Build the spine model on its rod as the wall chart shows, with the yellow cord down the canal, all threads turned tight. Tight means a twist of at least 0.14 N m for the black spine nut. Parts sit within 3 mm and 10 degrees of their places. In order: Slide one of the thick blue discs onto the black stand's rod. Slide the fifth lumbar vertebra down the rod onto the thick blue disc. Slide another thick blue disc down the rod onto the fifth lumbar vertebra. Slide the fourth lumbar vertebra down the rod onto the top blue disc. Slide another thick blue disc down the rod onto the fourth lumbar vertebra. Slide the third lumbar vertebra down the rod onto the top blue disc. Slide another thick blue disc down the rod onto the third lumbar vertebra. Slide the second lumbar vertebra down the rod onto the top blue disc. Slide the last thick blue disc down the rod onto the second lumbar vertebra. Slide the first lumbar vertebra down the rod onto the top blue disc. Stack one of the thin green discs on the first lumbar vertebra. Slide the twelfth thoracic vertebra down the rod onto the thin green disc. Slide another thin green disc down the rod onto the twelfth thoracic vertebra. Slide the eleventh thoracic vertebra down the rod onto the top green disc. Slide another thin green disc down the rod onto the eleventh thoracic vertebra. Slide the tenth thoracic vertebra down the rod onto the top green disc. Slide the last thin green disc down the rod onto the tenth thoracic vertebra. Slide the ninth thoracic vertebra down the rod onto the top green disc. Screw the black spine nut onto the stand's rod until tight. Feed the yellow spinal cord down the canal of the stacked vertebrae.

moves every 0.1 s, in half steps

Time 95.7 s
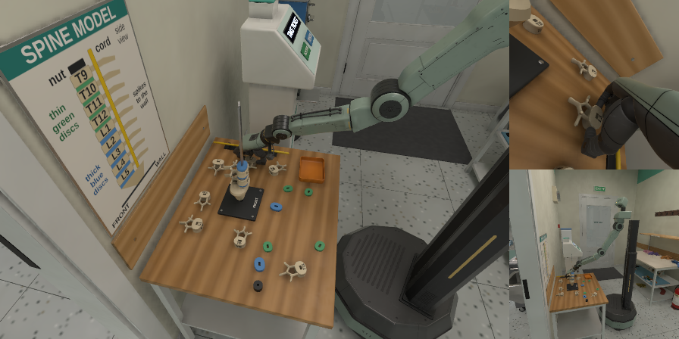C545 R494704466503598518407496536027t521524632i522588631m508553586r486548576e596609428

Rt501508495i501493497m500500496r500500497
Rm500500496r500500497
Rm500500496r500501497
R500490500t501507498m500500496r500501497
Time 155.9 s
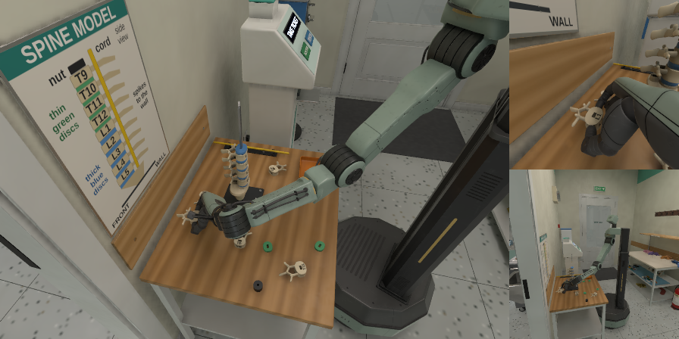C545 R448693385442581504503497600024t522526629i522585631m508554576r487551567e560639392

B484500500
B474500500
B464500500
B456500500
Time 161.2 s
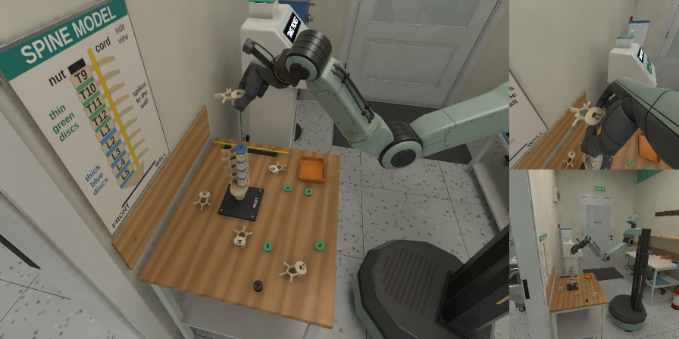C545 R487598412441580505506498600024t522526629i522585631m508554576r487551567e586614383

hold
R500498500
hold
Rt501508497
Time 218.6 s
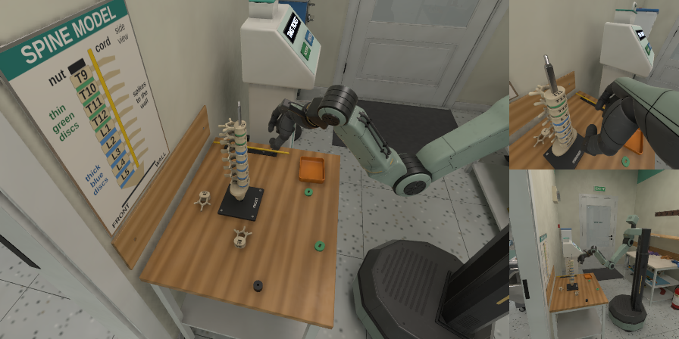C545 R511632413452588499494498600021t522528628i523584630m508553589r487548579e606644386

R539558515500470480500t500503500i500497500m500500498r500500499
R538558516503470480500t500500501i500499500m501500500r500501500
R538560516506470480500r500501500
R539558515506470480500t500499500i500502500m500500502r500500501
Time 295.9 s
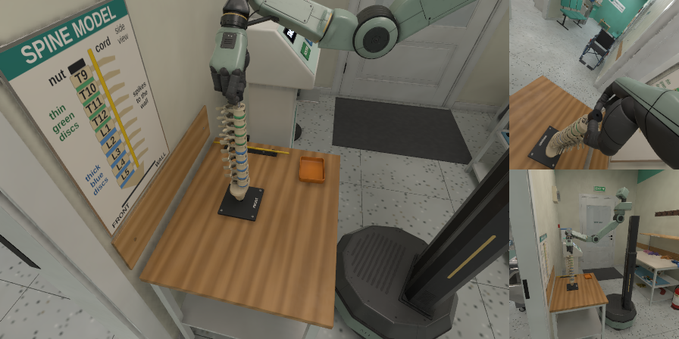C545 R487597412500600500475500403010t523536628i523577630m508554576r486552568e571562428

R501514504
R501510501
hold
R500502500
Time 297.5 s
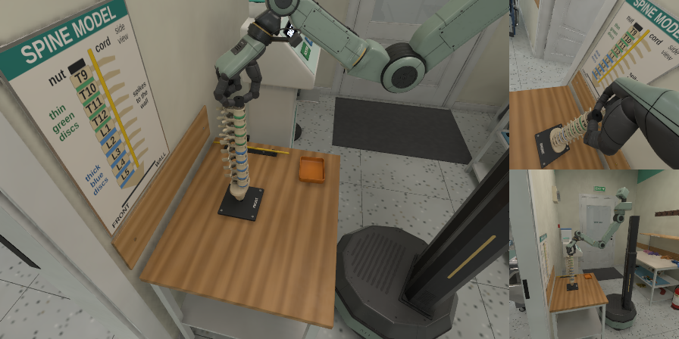C545 R488601413500600499406500467009t523537628i524577631m508554576r486551567e591582420

R500502500501574501500
R500502500501574501500
R500502500501574499500
R500502500501574499500
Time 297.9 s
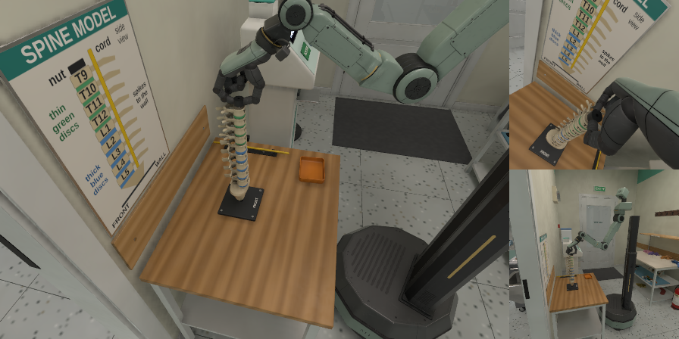C545 R488601413499600499403500525010t523537628i524576631m508554576r486551567e595584412

R500502500501576499500
R500502500500578500500
R500502500501580499500
R499502499501582499500
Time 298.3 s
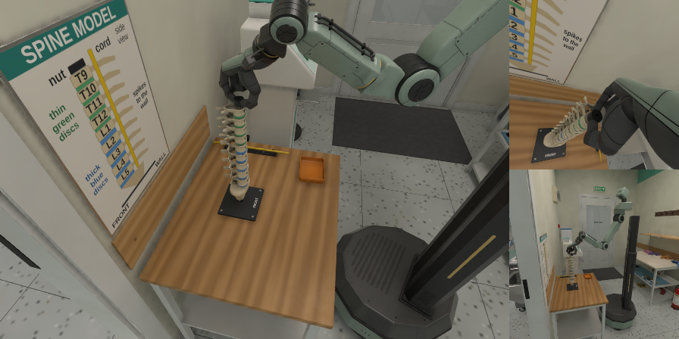C545 R489601412499600500434499575010t523537629i524576631m508554576r486551567e590580404

R499502499501582499500
R500500500500568497500
R500500500500536497500
hold
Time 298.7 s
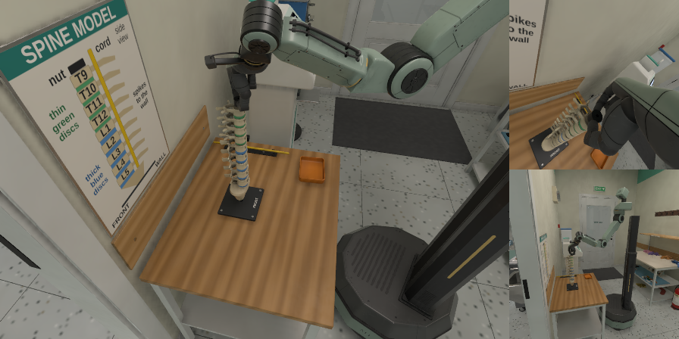C545 R489601412499600501476499597010t522537629i524576631m508554576r486551567e581572399

hold
R499500501499500499500t502509496i501491496
R499500501499496499500t501504499i501496499
R499502501500466500500t499500500i500501500
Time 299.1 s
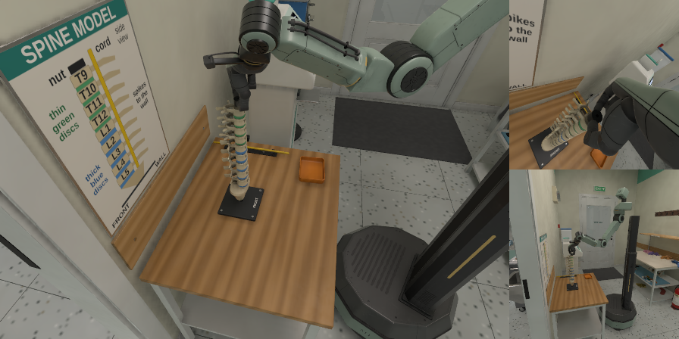C545 R489601412499600500475500597010t522536629i523576631m508554576r486551567e580572399

R500502503500434500500t500499500
R500500503500420500500t500499500i500501500
R498502504500418500500t500499500i500501500
R499502501500420500500t500498500i500501500
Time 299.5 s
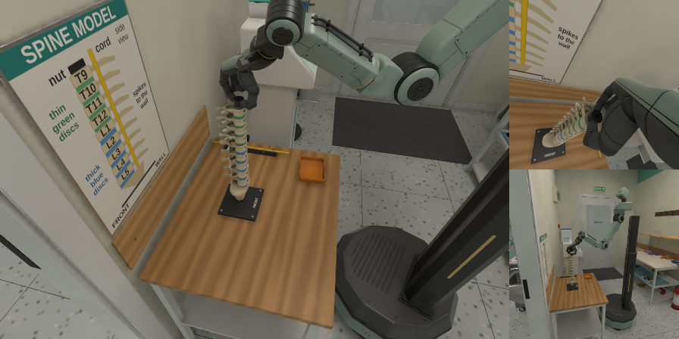C545 R488601412499600500428499569013t523534629i523578631m508554576r486551567e590581405

R499502501499422499500t499498500
R498500504497422500500i500501499
R498500504499422501500t499500499
R499500501499422501500
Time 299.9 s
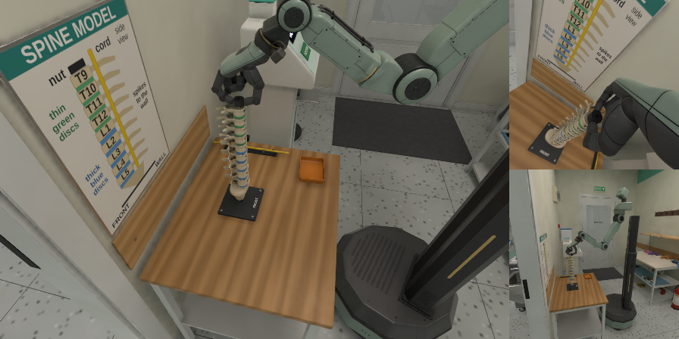C545 R488601413500600501401500517015t522533629i523579630m508554576r486551567e594584413

R499500499497422500500t500501500m500499503r500499503
R499500499497422500500
R497500500497422500500
R499498501497420500500m500500501
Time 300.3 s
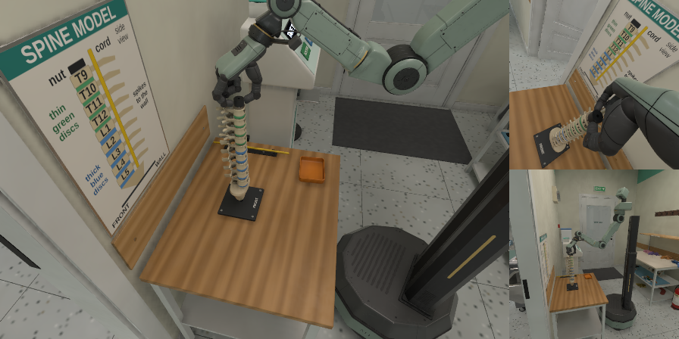C545 R488602412500600500409500458014t522533629i523580630m508553578r486550570e590581420

R499498501497420500500
R499500499497420500500
R499498499499422499500m500499505r500499504
R499498499500426500500
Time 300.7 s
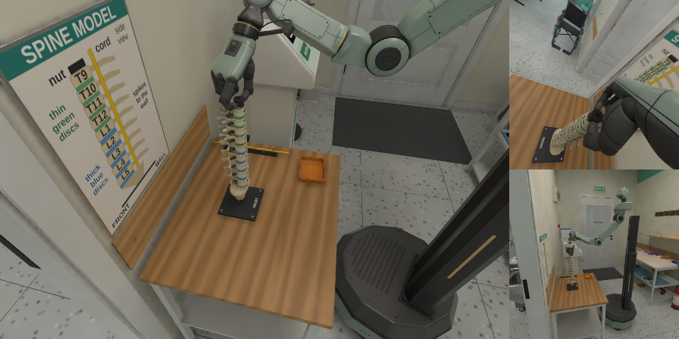C545 R487602412500600500449500414014t522533629i523580630m508553580r486550571e579571426

R500498497497432500500i500499500m500499510r500498509
R501498499497460500500i500495500
R500496500500490500500t500499500
R503498500500504500500t501500500i500498500
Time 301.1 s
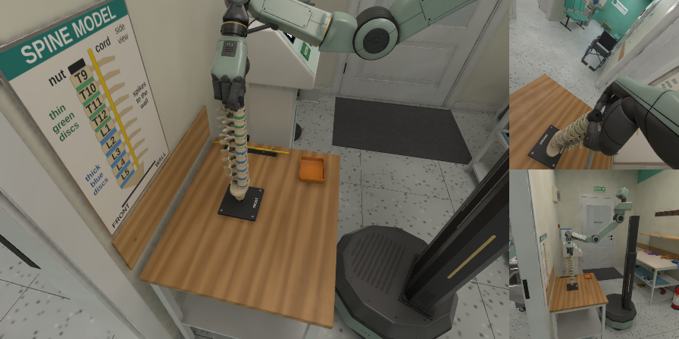C545 R487602412500600500478500402012t522533629i523577631m508552589r487548580e571562428

R501498501500510500500t501504498i501498498m500500499r500501499
R501500501500534500500t501509497i501494497m500500496r500500496
R500500503500560500500t501512496i502491496
R501500501500572500500t501510497m500500496r500500496
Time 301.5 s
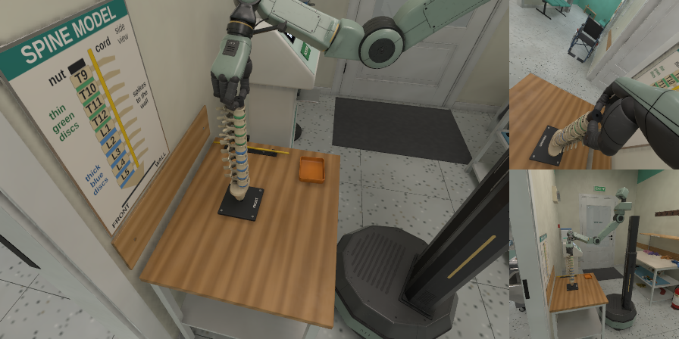C545 R487601412500600500454500411009t523536628i524576630m508552586r487548577e577569427

R501500501500578500500t501510497i502490496m500500496r500500497
R503500500500580500500m500500496r500500497
R501500499500578500500t501510496m500500496r500501497
R501500499501576501500m500500496r500501497
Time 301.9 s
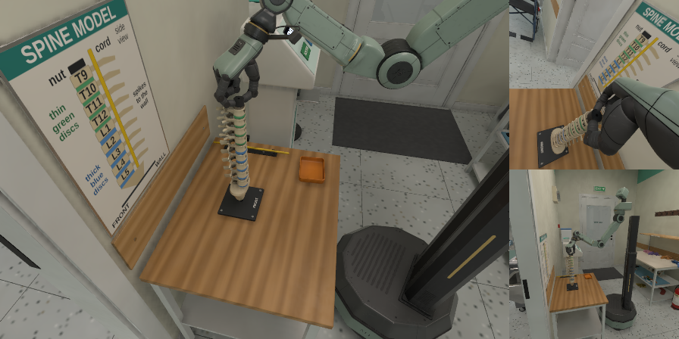C545 R487601413500600499411500454009t523536629i524576630m508552582r487549573e589580421

R501500499501574501500
R501500499500574500500m500500497r500501497
R501500499501576499500
R500500497501576499500m500501498r500501497
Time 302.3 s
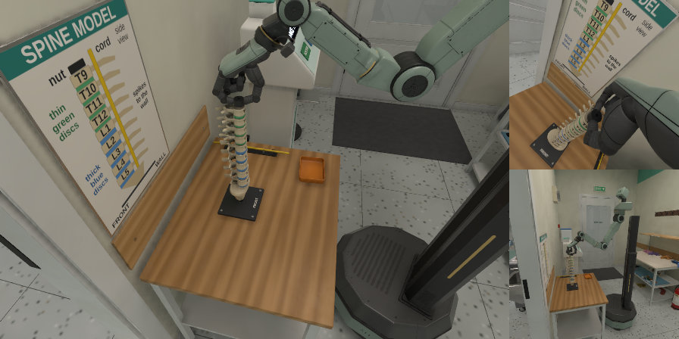C545 R488601413499600499401500511009t523537628i524576630m508552578r486550569e595584414

R500500497503574500500
R500500497501574499500m500502498r500502498
R500500497501578499500
R500500497503580497500
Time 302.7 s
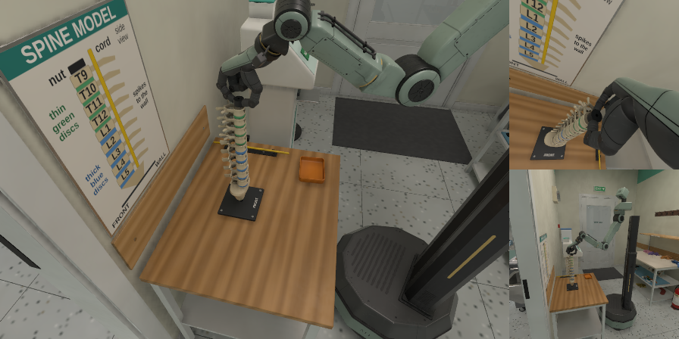C545 R489601413498600499423499564010t523536628i524576630m508554576r486552567e592582406

R500500497503582497500
R497500497500582497500
R499500499500568497500
R499500499501536499500
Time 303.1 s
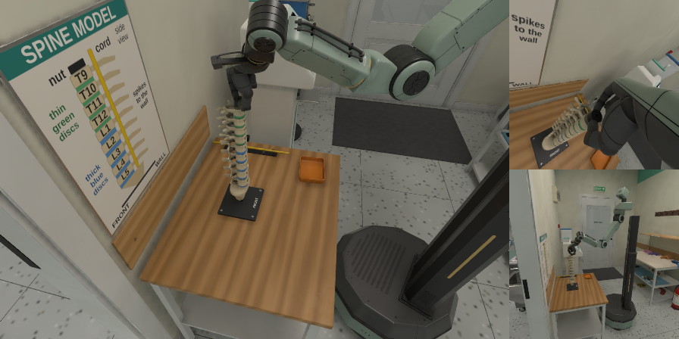C545 R489601412498600500472500596010t522536628i524576630m508554575r486552567e582573400

hold
R497500500500500497500
hold
hold
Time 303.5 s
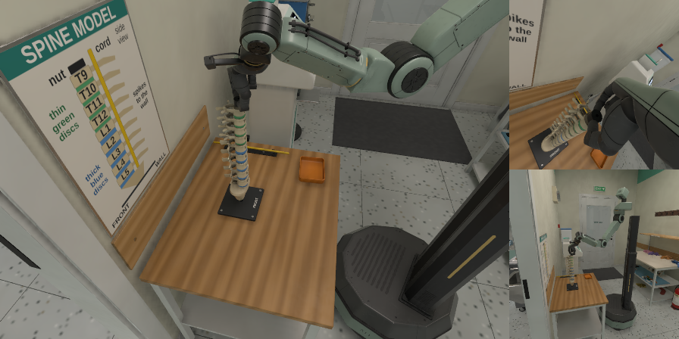C545 R489601412499600501476499597010t522536628i524576630m508554575r486552567e580572399

R497500500499502499500t501506498i500494498
R497500500499496499500t500501500i500499500
R499500501499466499500t500499500i500501500
R499500501499432499500
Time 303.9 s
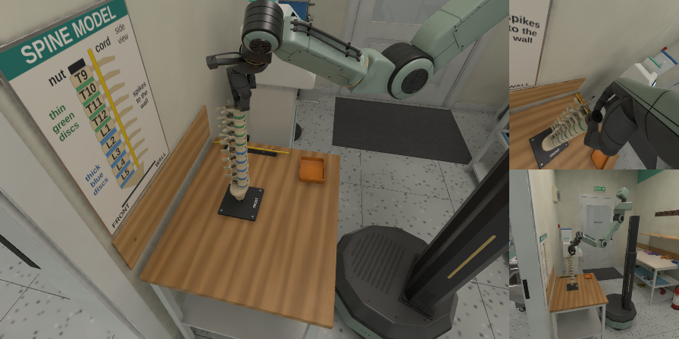C545 R488601412499600500466500594011t522535629i524577631m508554575r486552567e583574400

R500500503500420500500t500499500i500501500
R501502504500420500500t500499500i500501500
R500502503500420500500t499499499
R499502501500420500500t499499499i500501499
